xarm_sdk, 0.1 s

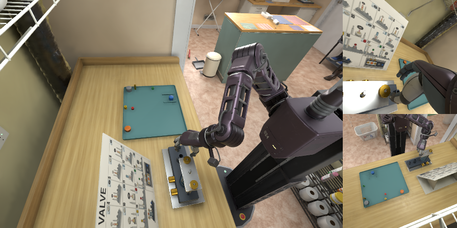R 512 21 187, 0 0 -100, 81 -59 0, 39, tips 13 13 104, 20 65 105, 6 65 105, -9 34 55, -18 32 49. Base. Camera 656 282 723, -17 -63 -76, -98 16 9
arm.set_servo_cartesian([511.9, 21.5, 186.7, -179.9, 0.1, 53.8])
arm.set_gripper_position(415)
arm.move_thumb(12.6, 13.5, 104.1)
arm.move_index(19.7, 65.4, 105.4)
arm.move_middle(5.7, 65.4, 105.1)
arm.move_ring(-8.5, 33.8, 55.1)
arm.move_little(-18.0, 32.1, 49.0)
base.move(0.0, 0.0, 0.0)

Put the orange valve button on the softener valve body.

arm.set_servo_cartesian([525.7, -18.4, 181.4, -179.9, 0.1, 62.3])
arm.set_gripper_position(461)
arm.move_thumb(12.7, 11.2, 104.1)
arm.move_index(19.7, 67.8, 105.4)
arm.move_middle(5.7, 67.5, 105.1)
arm.move_ring(-8.6, 33.9, 55.1)
arm.move_little(-17.9, 33.1, 49.9)
base.move(-0.1, -0.1, 0.0)
